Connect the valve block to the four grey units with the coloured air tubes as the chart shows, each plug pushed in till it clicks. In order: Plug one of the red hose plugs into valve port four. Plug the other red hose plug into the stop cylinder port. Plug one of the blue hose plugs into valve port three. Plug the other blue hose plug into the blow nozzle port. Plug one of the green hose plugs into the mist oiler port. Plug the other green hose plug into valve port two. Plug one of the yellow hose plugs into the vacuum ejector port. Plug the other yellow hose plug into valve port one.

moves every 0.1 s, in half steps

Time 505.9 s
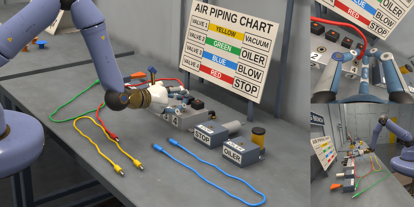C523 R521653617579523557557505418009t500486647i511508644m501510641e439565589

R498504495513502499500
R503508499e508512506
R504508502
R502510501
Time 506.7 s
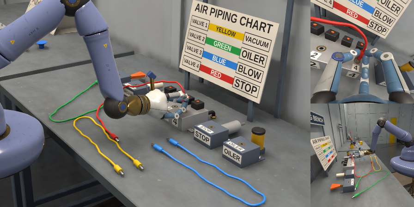C523 R522656617580519557556509418009t500486647i511508644m501510641e442569589

R500502500
Rt500528482i471482477m516480481
R500500500499500502500t500532477i467480470m521477475
R502500501491500511500t500534476i466479468m522477473
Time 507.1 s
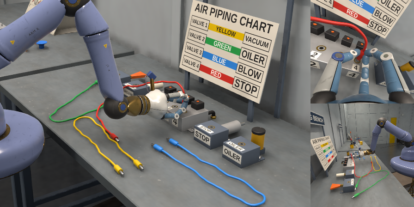C523 R521656617580519557556509418008t500487646i511507644m501510641e442569589

R502500501483500523500
R502500501478500530500t500529481i470482476m517479480
R502502501479500528500t500525485i475484482m512482486
R502508501t500528482i471483477m515480482
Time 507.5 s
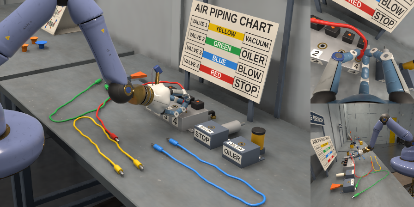C523 R522657617574540553555508417009t500487646i512507644m502510641e435561589

R500516500498500504500i472483478m515481483
R502526501i471483477m515480483
R502534501500500500500t500531479i467481473m517479479
R502532501t500534476i464480468m519478475
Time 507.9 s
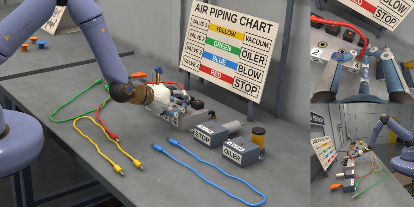C523 R522658617574540554555509417009t500486647i513506645m504509640e437563589

R504528502
hold
hold
R502506501e496500509
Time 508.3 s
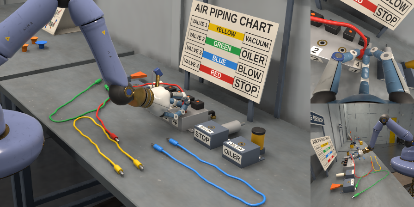C523 R522659617574540554555509417009t500487647i513506645m504509640e437563589

R498496499
R498496499
hold
hold
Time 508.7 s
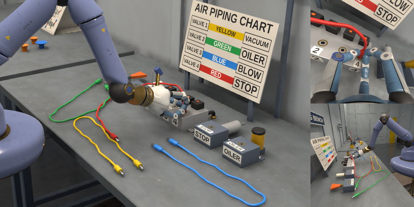C523 R521659617574542553555509417009t500487647i512507645m504509640e436562589

Rt500530479i467482472m518482479
R498500499t500515490i482490488m505491493
Rt500495498i502502499m486503504
R497500497t500488500i510506502m477508507
R493498495t500487501i512507502
R487498490m480507506
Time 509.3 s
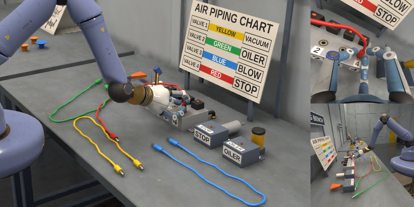C523 R521658616574541553555508417024t500477646i519511646m494513643e435561589

R474492480t500497501i504502501m480506505
R464482473496502500500m479505504
R463468475484502497500t500501500i499499500m484501503
R468460479470500494500m498496500
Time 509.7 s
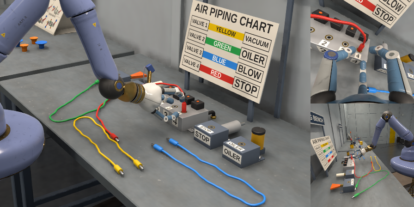C523 R514655611575544550554503416041t500473647i523513647m473517647e430556587

R472456484463500495500m504496499
R476454485460498496500m506497499
R479452489460498496500
R481452489460496498500m502499500
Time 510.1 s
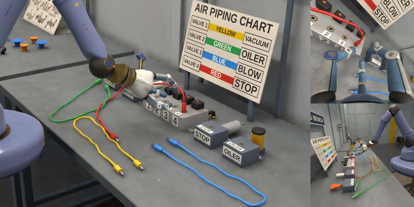C523 R509645608576553538555478419037t500474647i523513647m476513647e415545587

R481452489461494500500
R481450488461492500500
R480452487461492500500
R475454487462490503500
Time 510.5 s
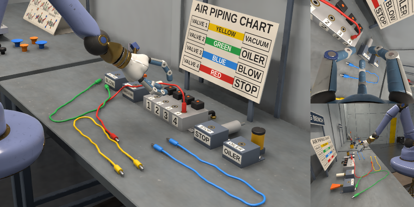C523 R505636605575561525559456432036t500474647i523513647m477513647e401539583

R472458484463490506500
R471462481463488506500
R467468481462486507500
R463474480464484508500
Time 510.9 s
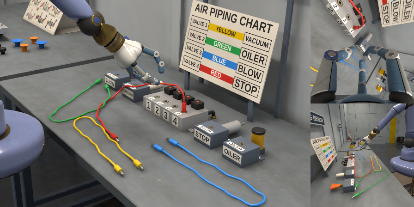C523 R497627600570570513567442454036t500474647i523513647m477513647e388535576

R460482476466484509500
R459490474465484511500
R458498475467482512500
R458508475468480514500
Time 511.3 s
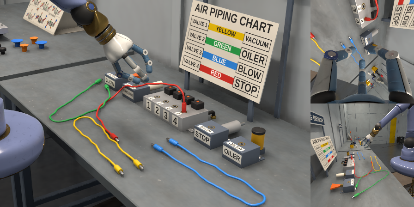C523 R489626595564577504575439475036t500474647i523513647m477513647e385534569

R461518479469480515500
R467528481471480516500
R474538484472478519500
R479544489472476519500
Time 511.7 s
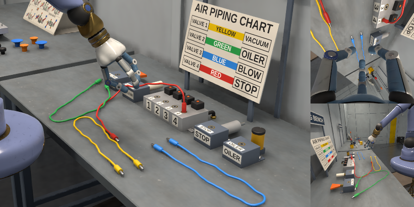C523 R482632590555584497584445500036t500474647i523513647m477513647e385534568

R486548492474476519500
R490550493476476520500
R494550498479476524500
R498550499481476524500
